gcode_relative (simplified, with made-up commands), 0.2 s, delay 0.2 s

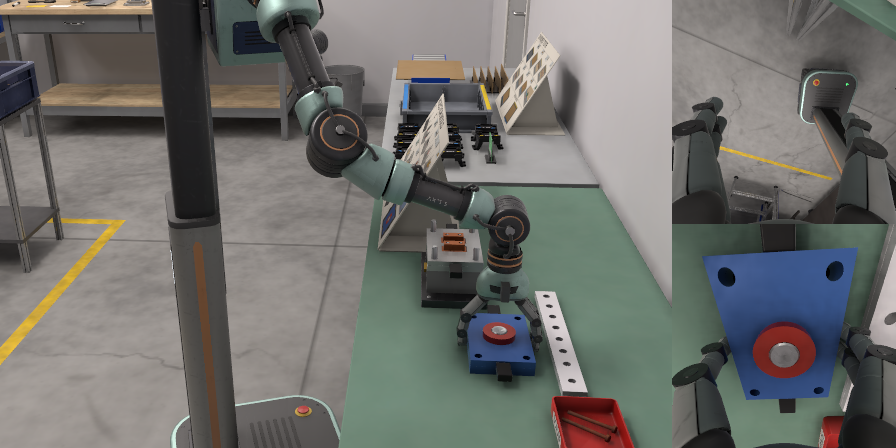R 384 -570 22, 0 0 -100, 94 -33 0, 109, tips 0 -64 146, 12 63 147, -12 62 147. L 254 369 155, 0 0 -100, 0 -100 0, 126, tips 0 75 145, 12 -74 147, -12 -74 147. Base. Camera -177 -1666 783, 21 89 -40, 97 -24 -2

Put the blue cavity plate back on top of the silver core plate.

T1 G91 G1 X0.6 Y0.7 Z-0.6 A0.0 B0.0 C0.0 S89.6
T1 M100 (thumb) 0.0 18.6 2.1
T1 M100 (index) 0.0 -16.5 1.3
T1 M100 (middle) 0.0 -16.5 1.4
T2 G91 G1 X-0.1 Y0.4 Z-0.2
